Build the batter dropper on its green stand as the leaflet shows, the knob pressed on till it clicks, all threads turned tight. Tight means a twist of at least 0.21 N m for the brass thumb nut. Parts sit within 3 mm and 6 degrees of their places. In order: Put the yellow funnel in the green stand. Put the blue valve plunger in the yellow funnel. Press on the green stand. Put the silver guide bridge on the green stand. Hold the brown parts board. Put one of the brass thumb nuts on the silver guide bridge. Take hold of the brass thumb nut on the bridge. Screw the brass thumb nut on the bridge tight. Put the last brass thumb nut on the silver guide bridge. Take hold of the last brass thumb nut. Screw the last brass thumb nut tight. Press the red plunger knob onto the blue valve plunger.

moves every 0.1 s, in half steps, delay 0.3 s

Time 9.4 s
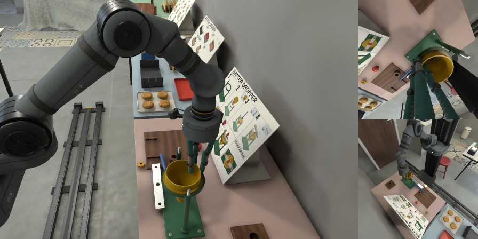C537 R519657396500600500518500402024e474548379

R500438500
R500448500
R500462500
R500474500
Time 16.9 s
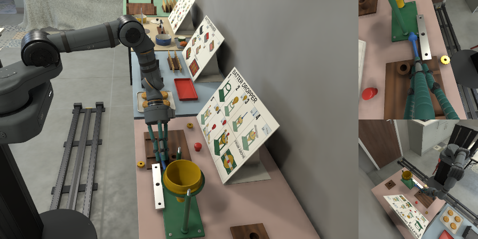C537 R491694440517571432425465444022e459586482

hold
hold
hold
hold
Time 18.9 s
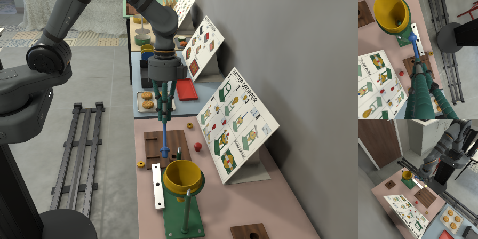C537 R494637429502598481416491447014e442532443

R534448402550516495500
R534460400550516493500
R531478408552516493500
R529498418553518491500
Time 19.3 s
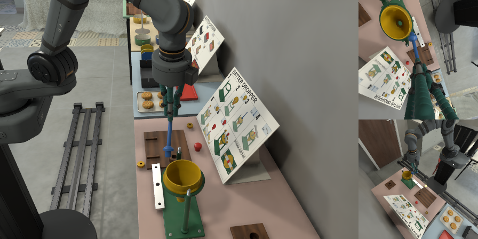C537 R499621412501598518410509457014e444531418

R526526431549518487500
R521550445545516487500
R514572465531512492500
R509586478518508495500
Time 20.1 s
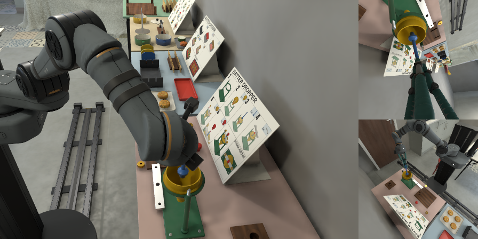C537 R508632384519569570407536490014e456555368

R500516500
hold
hold
hold
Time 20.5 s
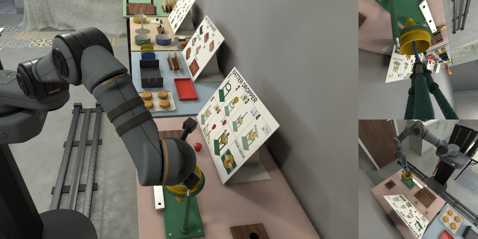C537 R508640383520569570407536491014e457558367

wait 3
R500502500
R500506500
R500510502
R500512502
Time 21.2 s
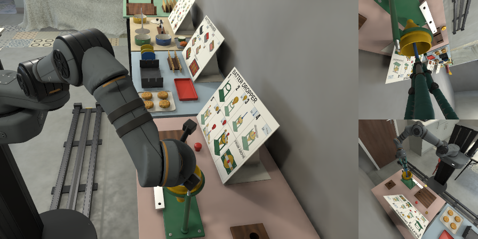C537 R508641384520569570407536491014e458558368

R500512502
R500510500
R500510500
R500510500
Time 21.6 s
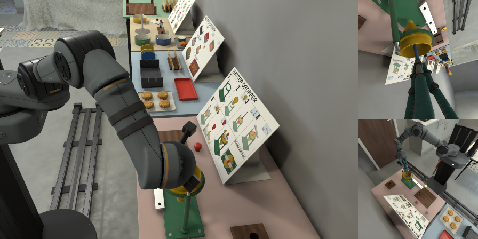C537 R508643384520569570407536491014e458559367

R500512500
R498512500
R500512500
R500510500
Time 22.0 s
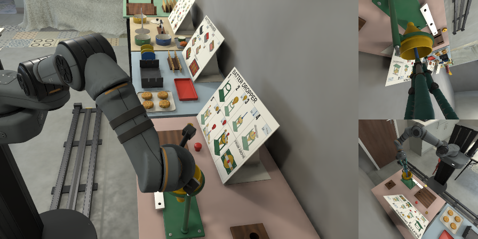C537 R508645384520569570407536491014e459561367

R500510500
R500512500
R500512500
R500512500
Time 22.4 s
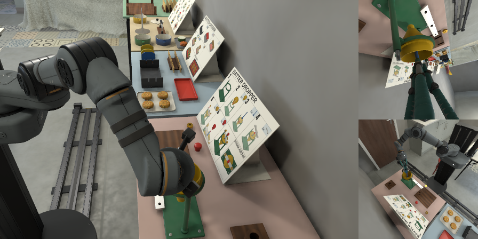C537 R508648384520569570407536491014e459562366

R500510500
R500510500
R500510500
R500512500
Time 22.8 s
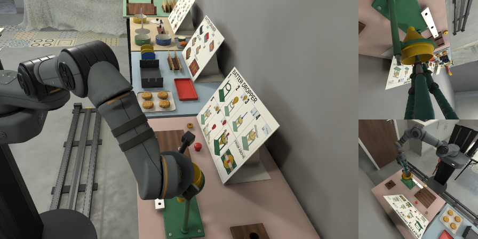C537 R508651384520569570407536491014e460564366

R500510498
R500500500
hold
hold
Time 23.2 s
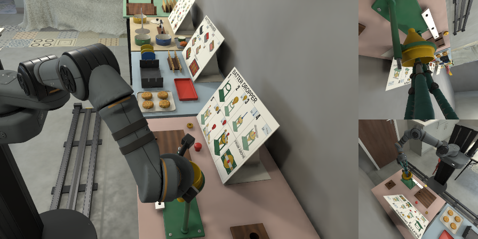C537 R508652384520569570407537491014e460565365

hold
hold
hold
R500500498500500500514
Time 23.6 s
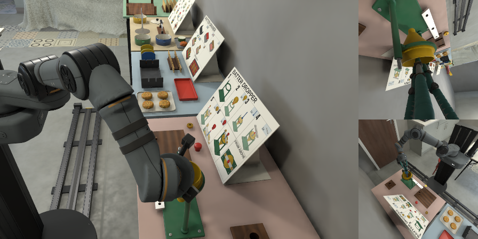C537 R508652384520569569407536491014e460564366

hold
hold
hold
hold
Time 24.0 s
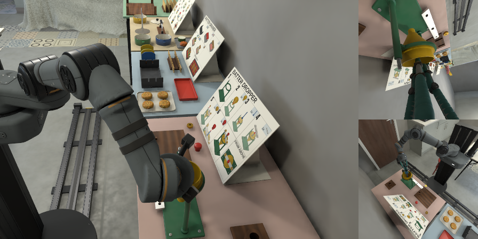C537 R508652384520569570407536491016e460564366

hold
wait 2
R498488494
R497472488
R495458482
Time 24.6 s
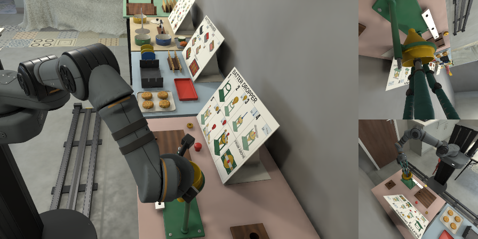C537 R508652384520569570407536491029e460564366

R493452480
R495462482
R497474488
R498488496
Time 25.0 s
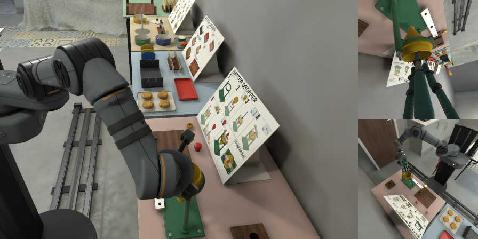C537 R507645381520569569407537491028e458562365

hold
R500500500
hold
R500498500500500500532
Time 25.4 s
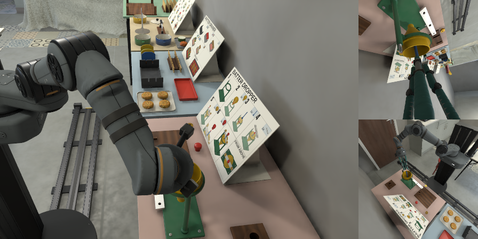C537 R507640379520569569407537491028e456559364

R500488500
R500472500
R500450500
R498434502500498500500
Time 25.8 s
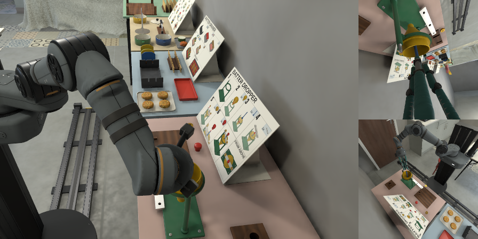C537 R507639379520569570407537491032e456558364

R493434510496488500500
R487446519492476502500
R476470533484458503500
R465496546478442503500
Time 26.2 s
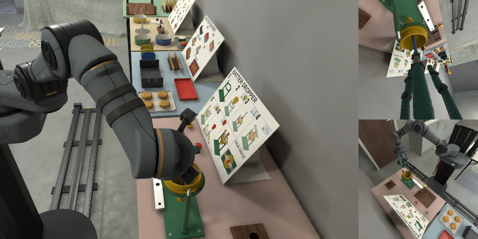C537 R506629379520570569407536490060e454554366

R456522568472428498500
R449544579470420494500
R447558581469418490500
R450564571469416486500
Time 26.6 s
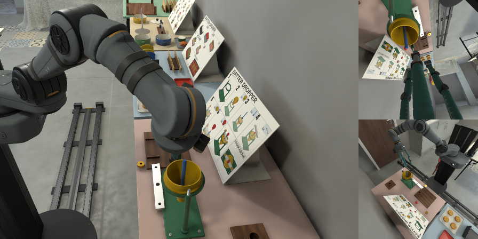C537 R499625388493581559420531448060e458548377

R459572558471416480500
R469580544475418477500
R478588531479420475500
R487594519484418471500
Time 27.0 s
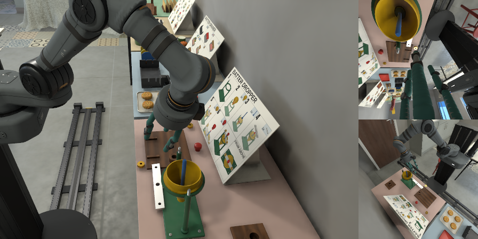C537 R490637403475591532462521410060e459542395

R497602510488418467500
R504606502492424467500
R504602500497442474500
R504590498499462482500
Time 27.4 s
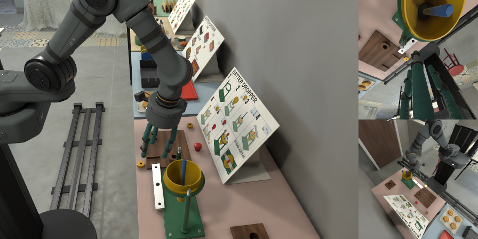C537 R486659409486599504532508406060e460540414

R504574496501480490500
R504560498500492494500
R502542498
R500526498
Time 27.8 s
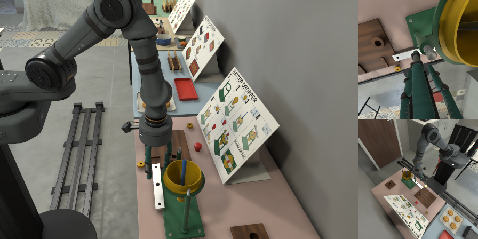C537 R486679409499600500561501421060e468549413

R502512498
R500504498500500500500
R500500500
hold
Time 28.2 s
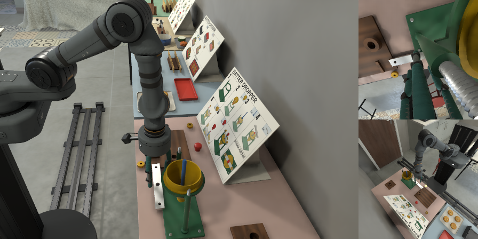C537 R487686409500600500562500421061e472554412

hold
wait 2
R504508502502500496496e488508507
R502516500503500490500e475518511
R496520502501500488500
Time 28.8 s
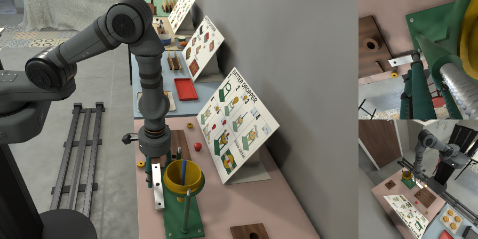C537 R487686409500600500562500421060e472554412

R496518500501498488500
R496520498501498486500
R498524496501500488500
R498528498500500492500
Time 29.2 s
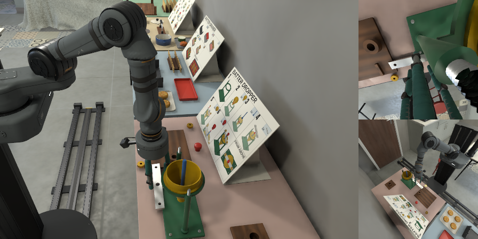C537 R487689410507600502562498421056e467557414

R502526498
R502522500
R502512500
hold
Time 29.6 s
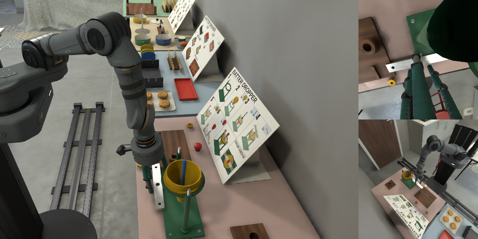C537 R487695409514599504562494422056e457567417

hold
R500500500500500500460
R500500500500500500460
R500500500500500500460
R498502500500500500460
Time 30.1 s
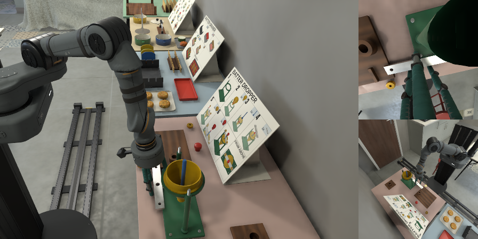C537 R487697409514599503562494422056e457568417

R500502500500500500460
R500502500500500500490
R500502500500500500490
R500502500500500500490
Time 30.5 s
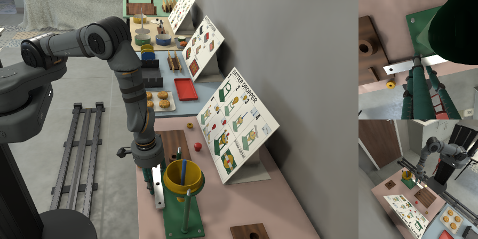C537 R487696409514599503562494422045e457568418

hold
hold
hold
hold
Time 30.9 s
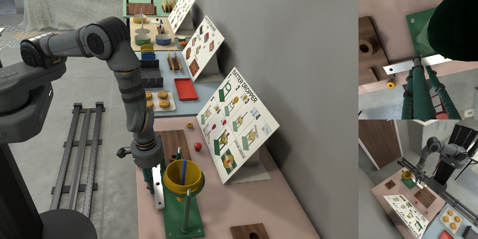C537 R487696409515599504562494422044e457568418

R492496492
R483490483
R472488470
R464488464
R471480476
R483464489
R492444498
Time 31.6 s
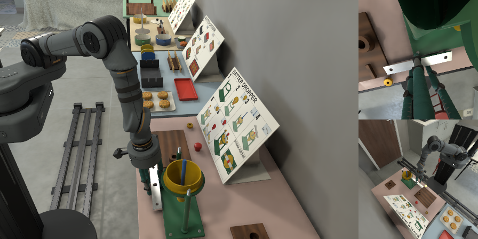C537 R482695405514599504562494422043e452566414

R498426498500500504500
R500406500
R500394500500500506500e496400504
R498388502500500506500
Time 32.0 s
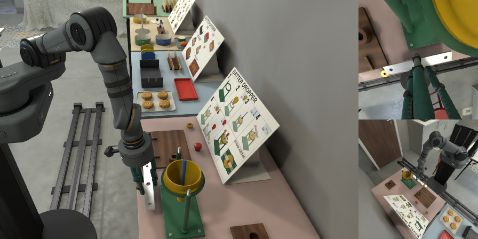C537 R479687403515599503562493422043e449560414

R500386498500500508500
R506386494500500508500
R515390489500500508500
R537402478500500508500
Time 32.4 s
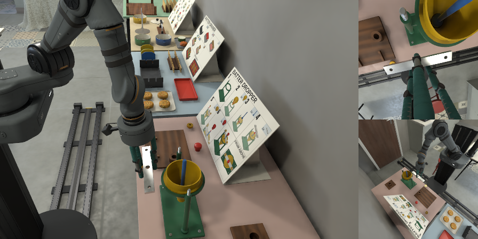C537 R479666403512599502562494422043e446540416

R558414467500498508500
R577438458500498506500
R587460453500500504500
R583480455500500504500
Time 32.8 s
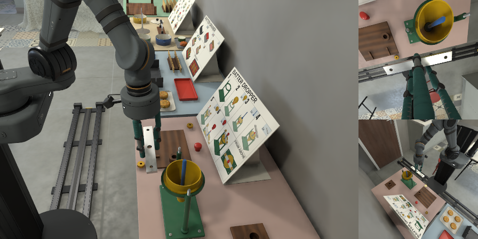C537 R483642400506600501563497422043e438530421

R572492460498500502500
R554510471498500500500
R535522482
R519524491
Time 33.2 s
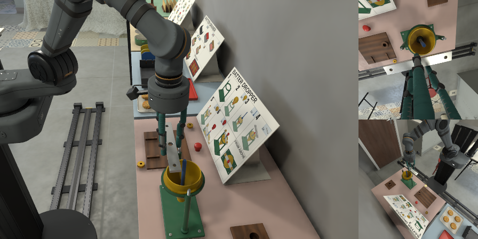C537 R499632391500600501563500422043e449535413

R506520496
R500510500
hold
R500500500
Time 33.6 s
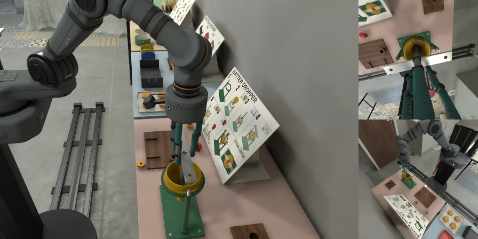C537 R507636387500600500563500422043e457541409

hold
R500500500
hold
hold
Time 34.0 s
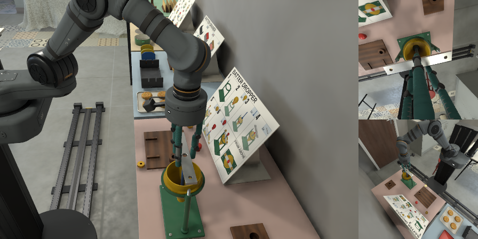C537 R507637387500600500563500422043e457541409

R500502498
R500504496
R500508496
R500510496
R500510498
R500508500
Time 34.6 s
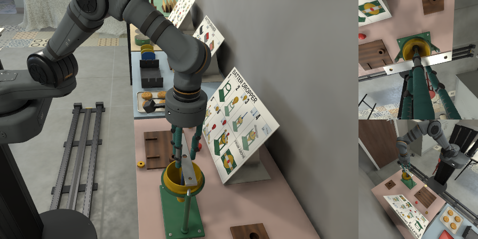C537 R507638386500600500563500422043e457541409

R500510500
R500510500
R500510500
R500510500
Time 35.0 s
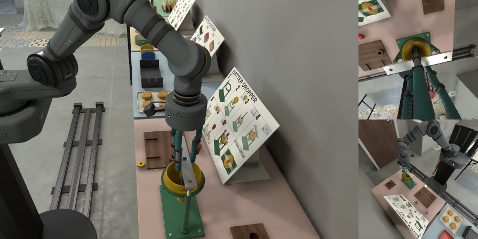C537 R507641386500600500563500423043e458542408

R500510500
R500510500
R500510500
R500510500
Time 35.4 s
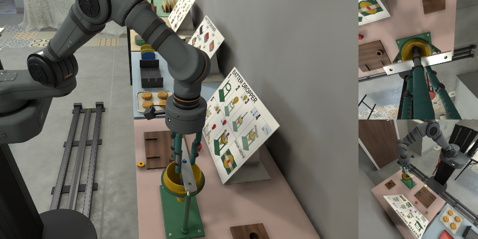C537 R507643386500600500563500422043e459543408

R500510500
R500510500
R500510500
R500510500
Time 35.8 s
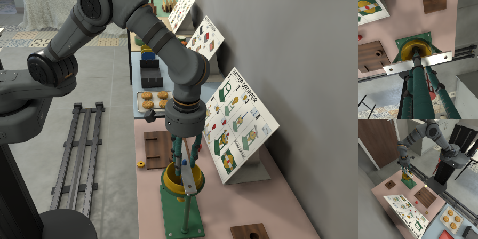C537 R508646386500600500563500422043e459544408

R500510500
R500510500
R500508500
R500508500
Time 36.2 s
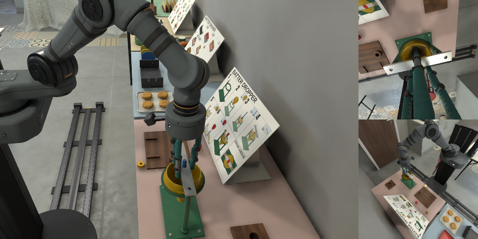C537 R508648386500600500563500423043e460545407

R500510500
R500512500
R500510500
R500508500
